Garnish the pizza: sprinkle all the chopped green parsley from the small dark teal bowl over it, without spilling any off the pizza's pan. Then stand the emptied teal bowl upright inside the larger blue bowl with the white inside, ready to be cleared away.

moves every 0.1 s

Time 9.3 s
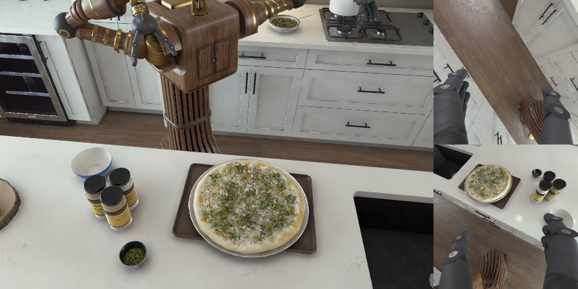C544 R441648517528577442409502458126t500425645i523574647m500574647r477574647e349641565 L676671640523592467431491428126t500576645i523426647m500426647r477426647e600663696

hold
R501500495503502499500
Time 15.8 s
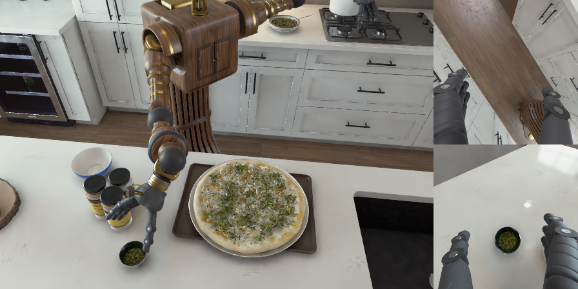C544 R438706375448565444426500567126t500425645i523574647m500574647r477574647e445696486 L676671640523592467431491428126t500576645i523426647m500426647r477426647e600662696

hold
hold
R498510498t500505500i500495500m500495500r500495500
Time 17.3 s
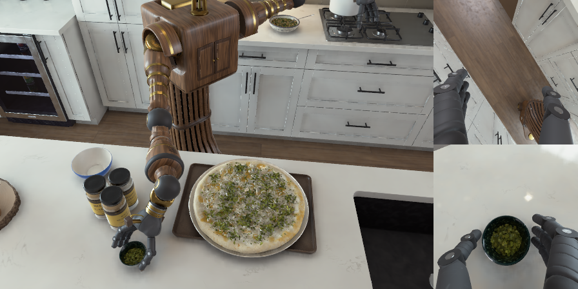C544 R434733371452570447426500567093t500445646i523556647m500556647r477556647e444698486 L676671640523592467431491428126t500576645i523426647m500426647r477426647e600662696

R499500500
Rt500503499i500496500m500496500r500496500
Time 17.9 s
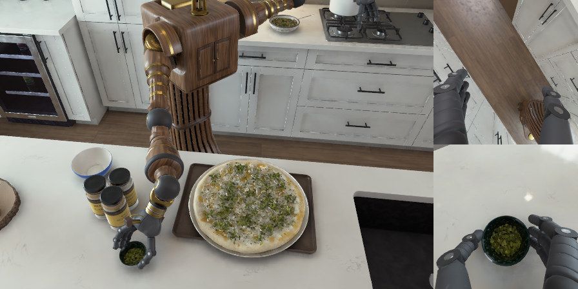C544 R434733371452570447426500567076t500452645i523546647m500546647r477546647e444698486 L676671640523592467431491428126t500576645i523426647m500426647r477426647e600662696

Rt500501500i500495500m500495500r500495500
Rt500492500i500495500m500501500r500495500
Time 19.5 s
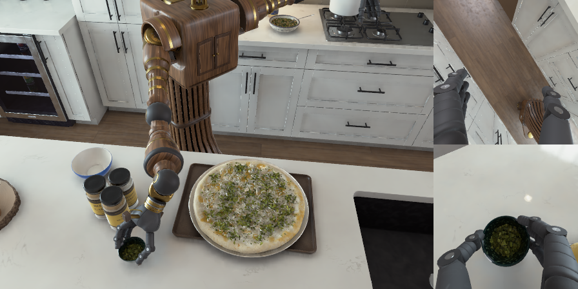C544 R434725371452570447426500567071t500453645i523529646m500543647r477538647e444691486 L676663640523592467431491428126t500576645i523426647m500426647r477426647e600657696

R499473501e500477499 L500474500e491452509
R500473501e500477499 L500473500e490449508
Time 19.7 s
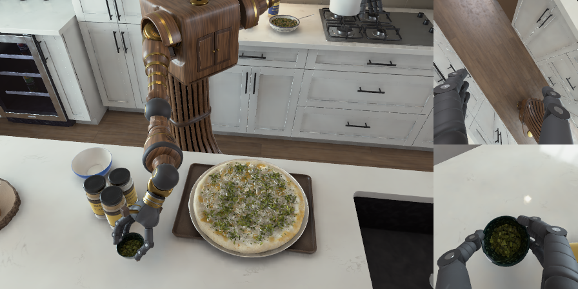C544 R434719371452570447426500567071t500453645i523529646m500543647r477538647e444686486 L676657640522592468431491428126t500576645i523426647m500426647r477426647e599647698

R500477500e501477499 L499475501e496468502
R500479500e500478500 L500479500e500480500
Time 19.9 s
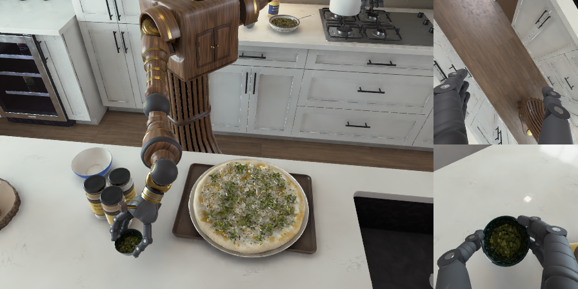C544 R434714371452571447426500567071t500453645i523529646m500543647r477538647e444681486 L676652640523592467431491428126t500576645i523426647m500426647r477426647e597639698

R501479500e500479500 L502480500e501481500
R500478501e500478500 L501480501e500480500
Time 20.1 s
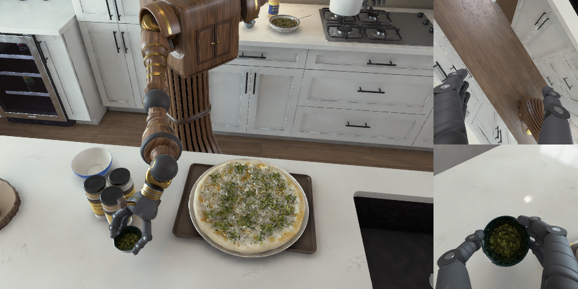C544 R434710371452570448426500567071t500453645i523529646m500543647r477538647e444676486 L676648639522592467431491428126t500576645i523426647m500426647r477426647e598634698

R499478502e500479500 L499478502e499478500
R498477501e500478500 L498477501e499477500
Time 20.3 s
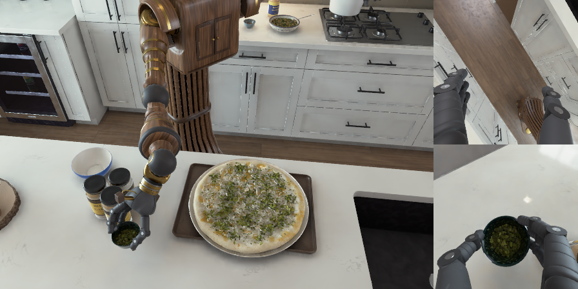C544 R434704372452570448426500567071t500453645i523529646m500543647r477538647e444672486 L676642640522592467431491428126t500576645i523426647m500426647r477426647e598629698

R499478500e500478500 L499477500e499477500
R502478499e502476499 L501479500e508505494
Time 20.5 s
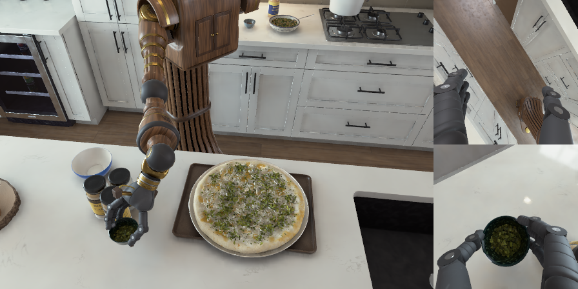C544 R434700371452570447426500567071t500453645i523529646m500543647r477538647e444667486 L676637640523592467431492428126t500576645i523426647m500426647r477426647e597624698

R503479499e502476499 L502479501e510508492
R502478501e501477500 L502480499e505492495
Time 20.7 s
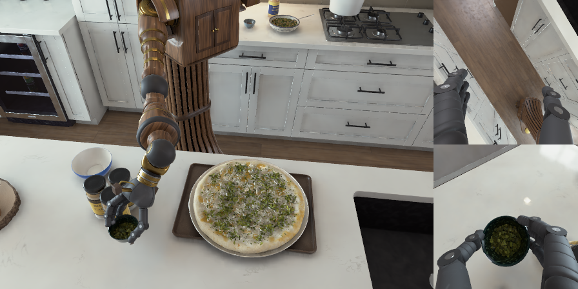C544 R434696371452570447426500567071t500453645i523529646m500543647r477538647e444661486 L676634640523591466431491428126t500576645i523426647m500426647r477426647e600626696

R500477501e500478500 L500478500e500480499
R496477502e499479500 L498476500e490449508
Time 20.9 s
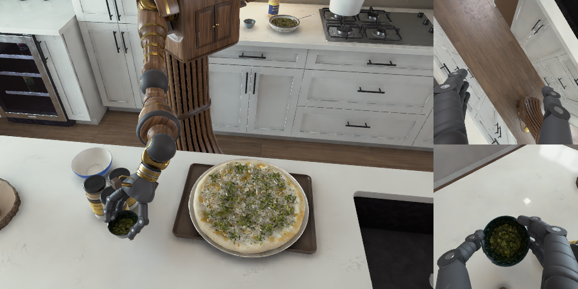C544 R435690371452570447426500567071t500453645i523529646m500543647r477538647e444656486 L676628640523591466431491428126t500576645i523426647m500426647r477426647e600622696

R496478501e499480500 L498476500e490450508
R498480501e500480500 L498478500e498472501
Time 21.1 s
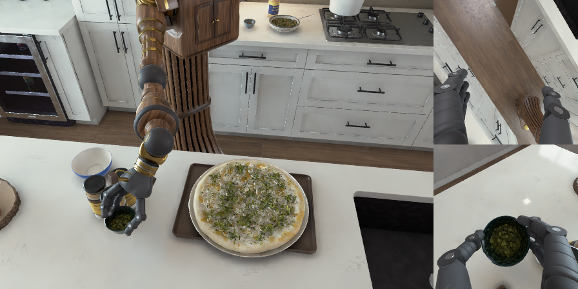C544 R434685371452570447426500567071t500453645i523529646m500543647r477538647e444652486 L676623640522592467431491428126t500576645i523426647m500426647r477426647e597610698

R500479500e500479500 L501479499e500480500
R502478500e500478500 L503480500e500480500
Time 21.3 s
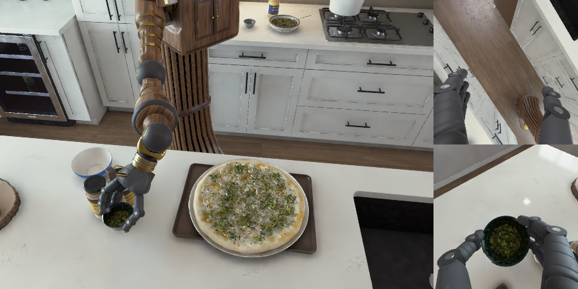C544 R434681371452570447426500567071t500453645i523529646m500543647r477538647e444648486 L676618639523592467431491428126t500576645i523426647m500426647r477426647e598605698

R502480501e501478500 L502482501e506499495
R500485501e501480500 L499485501e511512490
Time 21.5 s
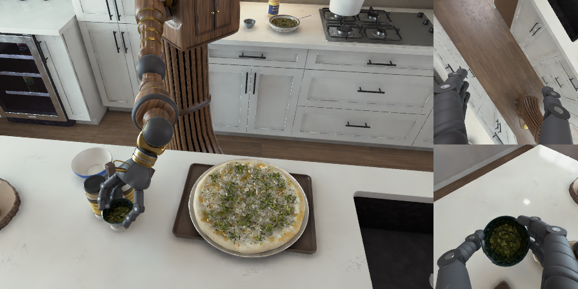C544 R435676371452570447426500567071t500453645i523529646m500543647r477538647e444643486 L676615640523592467431491428126t500576645i523426647m500426647r477426647e599604697

R499490501e500486500 L499489500e507504494
R499495500 L499495500
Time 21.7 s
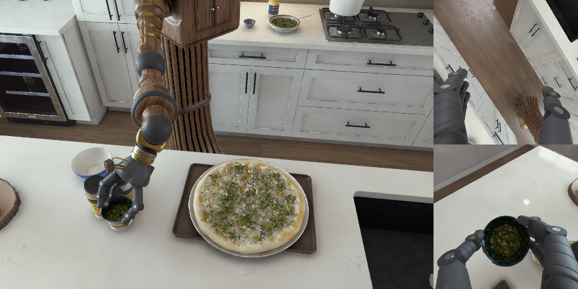C544 R434675371452570447426500567071t500453645i523529646m500543647r477538647e444639486 L676613640523592467431491428126t500576645i523426647m500426647r477426647e601605696

hold
hold
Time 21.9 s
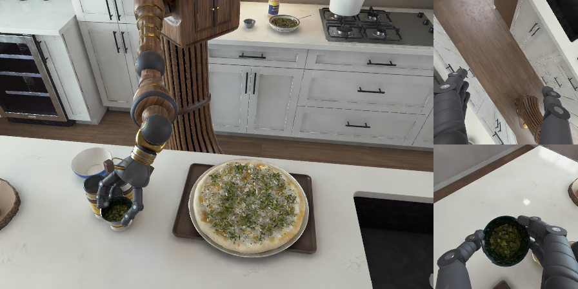C544 R434675371452570447426500567071t500453645i523529646m500543647r477538647e444640486 L676613639523592467431491428126t500576645i523426647m500426647r477426647e601605696

hold
hold
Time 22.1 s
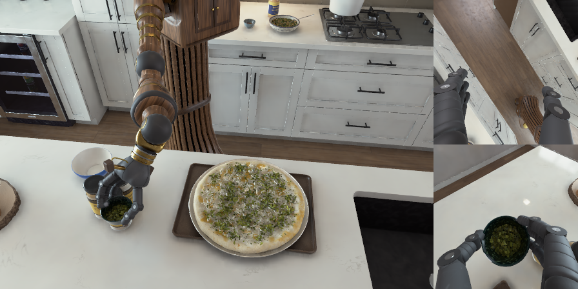C544 R434675371452570447426500567071t500453645i523529646m500543647r477538647e444639486 L676613639522592467431491428126t500576645i523426647m500426647r477426647e601605696

R507499506
R515500512499499500500
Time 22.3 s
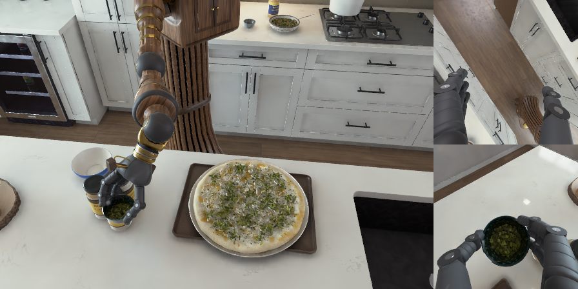C544 R437675373453570447426500567071t500453645i523529646m500543647r477538647e444641486 L676613640523592467431491428126t500576645i523426647m500426647r477426647e601605696

R522504516498495502500
R525506520497491503500
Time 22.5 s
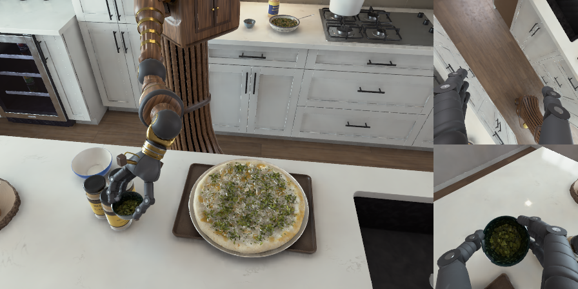C544 R440676376453569445423500564071t500453645i523529646m500543647r477538647e443649489 L676613639522592467431491428126t500576645i523426647m500426647r477426647e601605696

R526508522497488503500
R525509522497485504500
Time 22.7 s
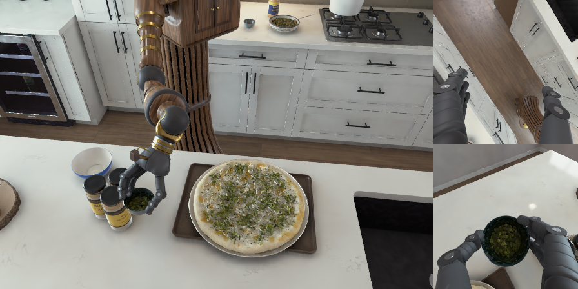C544 R448678382458566437416499555071t500453645i523529646m500542647r477538647e441658494 L676613640522592467431491428126t500576645i523426647m500426647r477426647e601605696

R523509521498483505500
R523510520499483505500
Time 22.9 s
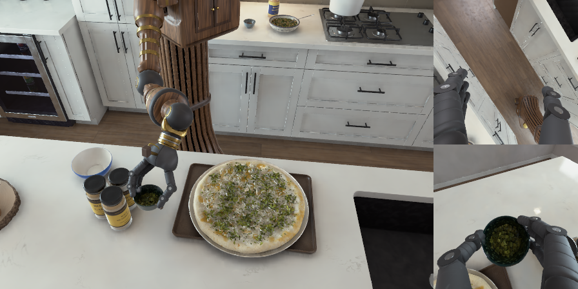C544 R453680386465563431410496543071t500453645i523529646m500542647r477538647e437666499 L676613640522592467431491428126t500576645i523426647m500426647r477426647e601605696

R525512520500484506500
R529514523501485508500
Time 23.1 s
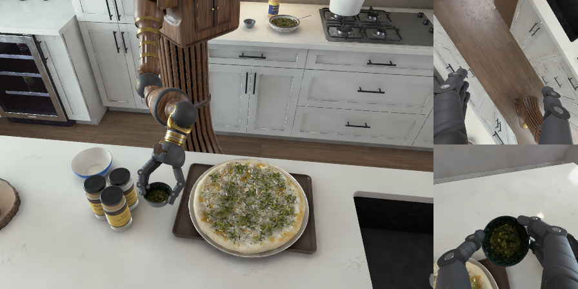C544 R459683391470562427406492532071t500453645i523529646m500542647r477538647e436671504 L676613640523592467431491428126t500576645i523426647m500426647r477426647e601605696

R533516527502486510500
R536518530504487511500
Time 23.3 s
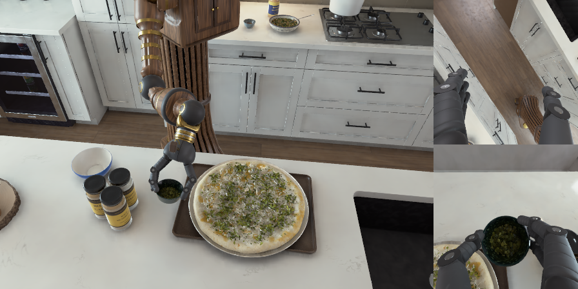C544 R466687397473561425404483521071t500453645i523529646m500542647r477538647e437676509 L676613639523592467431491428126t500576645i523426647m500426647r477426647e601605696

R536518530506488511500
R535518529508489512500
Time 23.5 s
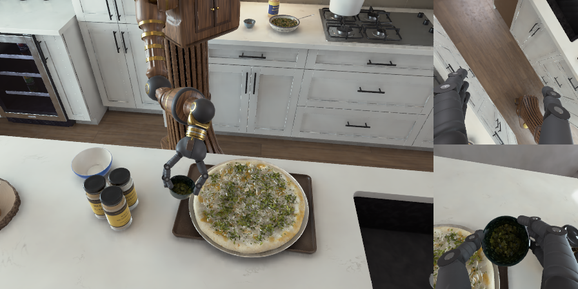C544 R474691404474562426404474511071t500453645i523529646m500542647r477538647e442680514 L676613640522592467431491428126t500576645i523426647m500426647r477426647e601605695

R533518528509491512500
R532517528510493512500
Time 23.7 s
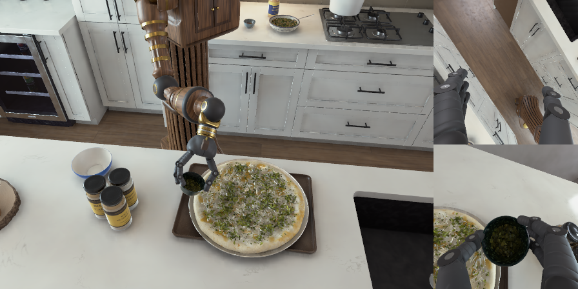C544 R482695411473565429407464503071t500453645i523529646m500542647r477538647e448683518 L676613640523592467431491428126t500576645i523426647m500426647r477426647e601606695

R532516527511494512500
R531515527513495511500
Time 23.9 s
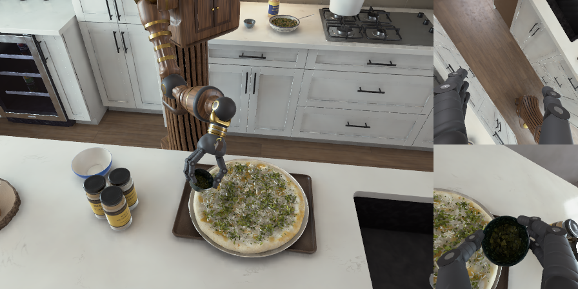C544 R489699417470568433411456495071t500453645i523529646m500542647r477538647e455683522 L676613640523592467431491428126t500576645i523426647m500426647r477426647e601606695

R529513526514496510500
R528513526515497510500
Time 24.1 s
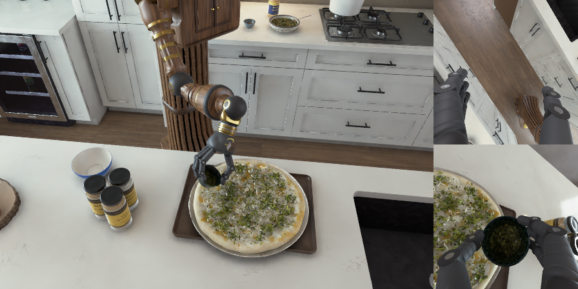C544 R493702422467571438414451489071t500453645i523529646m500542647r477538647e462682524 L676613640523592467431491428126t500576645i523426647m500426647r477426647e601606695

R527512525515498509500
R526512525516500508500
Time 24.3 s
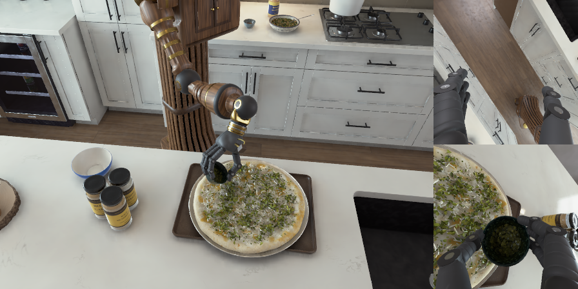C544 R499705428462575446418446482071t500453645i523529646m500542647r477538647e469680525 L676613640523592467431491428126t500576645i523426647m500426647r477426647e601606695

R527511527516500507500
R527510528516500506500
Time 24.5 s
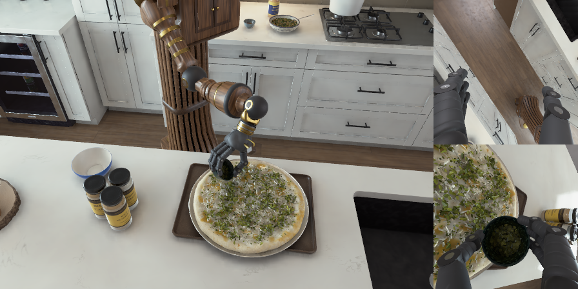C544 R507708435457580458422444473071t500453645i523529646m500542647r477538647e476676525 L676613639523592467431491428126t500576645i523426647m500426647r477426647e601606695

R525509528514499504500 Le499497502
R521506525510499503500
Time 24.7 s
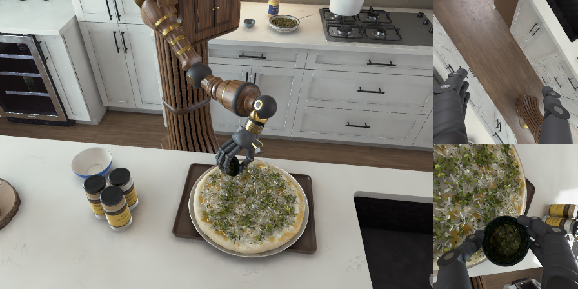C544 R512710442454582465424444467071t500453645i523529646m500542647r477538647e481673525 L676613640523592467431491428126t500576645i523426647m500426647r477426647e601605696

R511503515506499502500
R503500505502500500500
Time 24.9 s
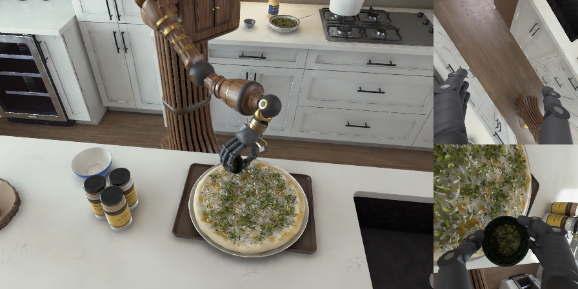C544 R514711444453582468425444465071t500453645i523529646m500542647r477538647e483672526 L676613640522592467431491428126t500576645i523426647m500426647r477426647e600605696

hold
hold
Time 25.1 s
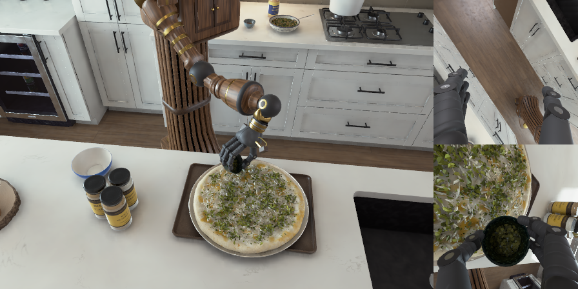C544 R514711444454583468424444466071t500453645i523529646m500542647r477538647e483672526 L676613640523592467431491428126t500576645i523426647m500426647r477426647e600605696

hold
hold
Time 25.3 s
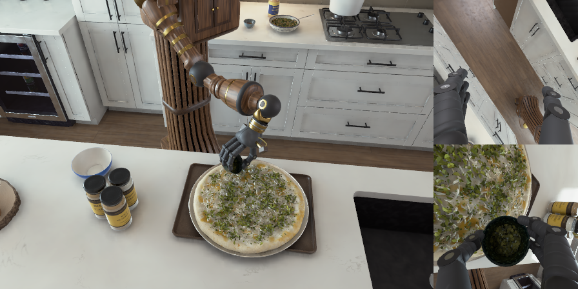C544 R514711444454583468424444466071t500453645i523529646m500542647r477538647e483672526 L676613639523592467431491428126t500576645i523426647m500426647r477426647e600605696

hold
hold
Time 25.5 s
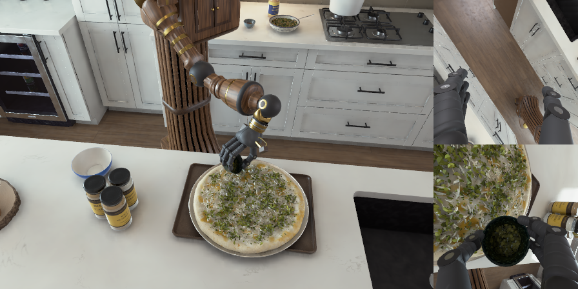C544 R514711444454583468424444466071t500453645i523529646m500542647r477538647e483672526 L676613640523592467431491428126t500576645i523426647m500426647r477426647e600605696

R499500499504495501500
R498500497509491503500
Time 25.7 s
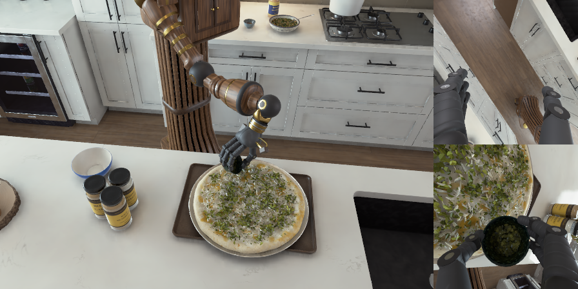C544 R514711444454583469427445459071t500453645i523529646m500542647r477538647e483672526 L676613640523592467431491428126t500576645i523426647m500426647r477426647e600605696

R498500496511489503500
R498500496512488503500
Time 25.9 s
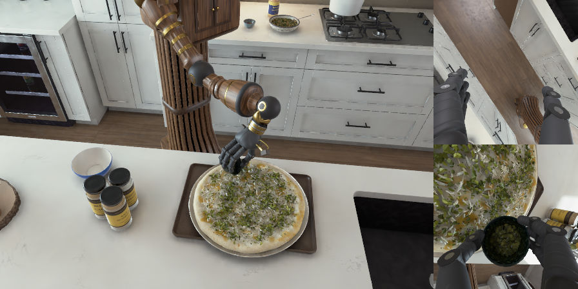C544 R513711443454585473433447448071t500453645i523529646m500542647r477538647e483670523 L676613640523592467431491428126t500576645i523426647m500426647r477426647e600605696

R498501496512487504500
R498501496512487505500
